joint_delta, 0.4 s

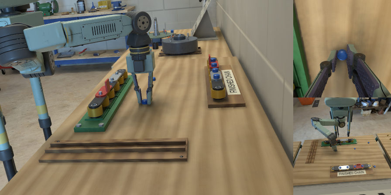R joints 69 108 -81 117 -70 90 -47, 640 -57 21, 0 0 -100, 99 11 0, 20. Torso joints 581. Base. Camera 933 -1031 380, -26 90 -33, 96 25 -9

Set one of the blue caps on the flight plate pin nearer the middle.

R502503505500504503500480
